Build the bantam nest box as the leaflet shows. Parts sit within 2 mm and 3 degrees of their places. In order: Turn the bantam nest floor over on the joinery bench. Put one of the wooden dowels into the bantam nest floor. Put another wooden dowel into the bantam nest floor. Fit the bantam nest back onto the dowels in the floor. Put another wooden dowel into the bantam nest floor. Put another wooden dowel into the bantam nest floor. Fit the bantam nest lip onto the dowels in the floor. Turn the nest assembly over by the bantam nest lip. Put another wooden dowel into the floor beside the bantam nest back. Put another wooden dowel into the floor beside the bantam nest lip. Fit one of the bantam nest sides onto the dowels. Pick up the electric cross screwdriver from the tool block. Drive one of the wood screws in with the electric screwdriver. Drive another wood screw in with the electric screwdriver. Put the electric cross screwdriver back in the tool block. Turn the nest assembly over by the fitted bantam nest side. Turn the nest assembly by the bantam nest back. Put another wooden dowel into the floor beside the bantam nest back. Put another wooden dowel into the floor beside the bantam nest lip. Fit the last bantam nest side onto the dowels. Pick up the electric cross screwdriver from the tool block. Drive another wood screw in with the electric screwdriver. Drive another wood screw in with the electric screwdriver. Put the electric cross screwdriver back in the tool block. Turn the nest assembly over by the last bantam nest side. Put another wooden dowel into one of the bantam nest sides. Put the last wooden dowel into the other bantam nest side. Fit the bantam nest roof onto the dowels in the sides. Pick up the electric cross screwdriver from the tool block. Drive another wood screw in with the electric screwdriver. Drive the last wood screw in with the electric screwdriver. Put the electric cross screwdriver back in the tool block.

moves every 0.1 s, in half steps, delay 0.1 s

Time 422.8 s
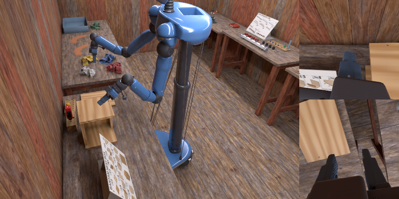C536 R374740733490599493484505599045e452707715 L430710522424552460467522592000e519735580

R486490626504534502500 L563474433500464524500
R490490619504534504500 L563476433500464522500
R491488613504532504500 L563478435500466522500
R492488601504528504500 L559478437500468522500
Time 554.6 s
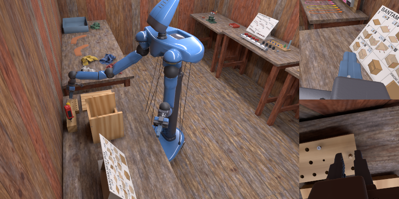C536 R323804667475597492466500594020e415751691 L520755500478527406403500523000e545792614

R500534500
R500536500
R500528500
R500514500
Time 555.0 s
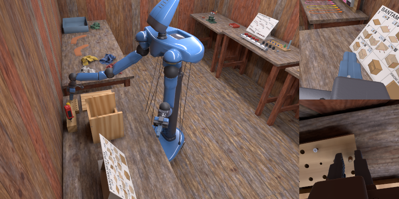C536 R323810667476597492467500594020e415751691 L519755500478527406403500523000e545792614

hold
hold
R502500501500500500480
hold
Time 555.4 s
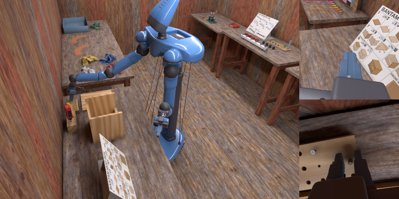C536 R323811667475597492466500594020e415751691 L520755500478527406403500523000e545792614

hold
hold
hold
hold
